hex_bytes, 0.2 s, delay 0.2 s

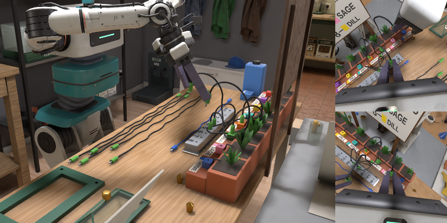R 116 328 918, 53 84 -11, 0 -14 -99, 11. L 78 339 1058, 38 83 -40, -85 14 -51, 12. Base. Camera 1412, 1 38 92, 100 -2 0

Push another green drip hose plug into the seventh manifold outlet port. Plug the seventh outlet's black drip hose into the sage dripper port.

7B182E9727F88EA8F9FFC7607DC9CC8068ED706FF1800800800
